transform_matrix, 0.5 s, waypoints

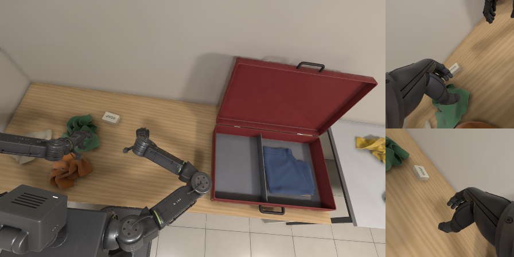R 507 -136 963, 8 2 -100, 96 27 9, 45, tips 13 10 105, 17 68 106, 3 68 106, -11 69 102, -23 71 92. L 442 113 992, 8 -2 -100, -98 19 -9, 41, tips 12 -13 104, 18 -66 105, 3 -66 105, -11 -66 102, -24 -68 91. Base. Camera 93 -324 1965, 45 -7 -89, 8 -99 12
right matrix: -0.272 0.959 0.083 0.507 0.962 0.271 0.025 -0.136 0.001 0.086 -0.996 0.963; gripper: 0.045; thumb: 0.013 0.010 0.105; index: 0.017 0.068 0.106; middle: 0.003 0.068 0.106; ring: -0.011 0.069 0.102; little: -0.023 0.071 0.092
left matrix: -0.189 -0.978 0.083 0.442 -0.982 0.188 -0.023 0.113 0.007 -0.086 -0.996 0.992; gripper: 0.041; thumb: 0.012 -0.013 0.104; index: 0.018 -0.066 0.105; middle: 0.003 -0.066 0.105; ring: -0.011 -0.066 0.102; little: -0.024 -0.068 0.091
base: 0.000 0.000 0.000

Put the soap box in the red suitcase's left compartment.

right matrix: -0.272 0.959 0.083 0.507 0.962 0.271 0.026 -0.136 0.002 0.086 -0.996 0.963; little: -0.023 0.070 0.092
left matrix: -0.189 -0.978 0.083 0.443 -0.982 0.188 -0.022 0.112 0.006 -0.085 -0.996 0.992; gripper: 0.040; thumb: 0.013 -0.012 0.104; index: 0.018 -0.065 0.105; little: -0.023 -0.068 0.091
base: 0.004 0.080 0.002
